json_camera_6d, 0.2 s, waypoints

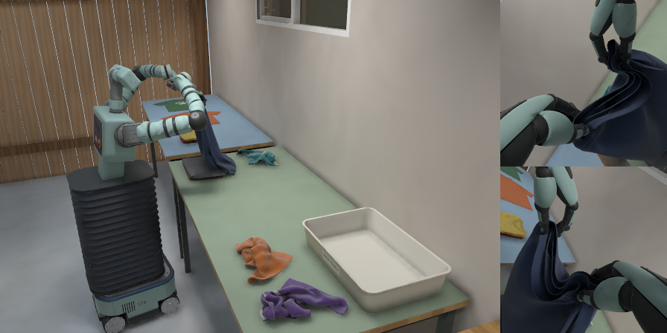R -278 -323 2247, 6 87 50, 63 -42 66, 0, tips 15 52 100, 18 64 105, 3 62 105. L -342 -371 2349, 9 88 46, -98 17 -13, 0, tips 13 -52 100, 18 -64 105, 4 -64 105. Base. Camera 939, -3 -92 -38
{"right": {"position": [-0.278, -0.323, 2.247], "rotation": [-0.776, -0.273, 0.568, 0.628, -0.420, 0.655], "gripper": 0.000, "thumb": [0.015, 0.052, 0.100], "index": [0.018, 0.064, 0.105], "middle": [0.003, 0.062, 0.105]}, "left": {"position": [-0.342, -0.371, 2.349], "rotation": [0.191, 0.435, -0.880, -0.977, 0.168, -0.129], "gripper": 0.000, "thumb": [0.013, -0.052, 0.100], "index": [0.018, -0.064, 0.105], "middle": [0.004, -0.064, 0.105]}, "base": [0.000, 0.000, 0.000]}

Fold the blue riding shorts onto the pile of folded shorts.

{"right": {"position": [-0.293, -0.316, 2.248], "rotation": [-0.769, -0.268, 0.580, 0.637, -0.402, 0.658], "gripper": 0.000, "thumb": [0.017, 0.070, 0.089], "index": [0.017, 0.046, 0.101], "middle": [0.003, 0.052, 0.102]}, "left": {"position": [-0.356, -0.362, 2.351], "rotation": [0.177, 0.418, -0.891, -0.981, 0.150, -0.124], "gripper": 0.000, "thumb": [0.017, -0.070, 0.088], "index": [0.017, -0.044, 0.100], "middle": [0.004, -0.055, 0.102]}, "base": [0.000, 0.000, 0.000]}
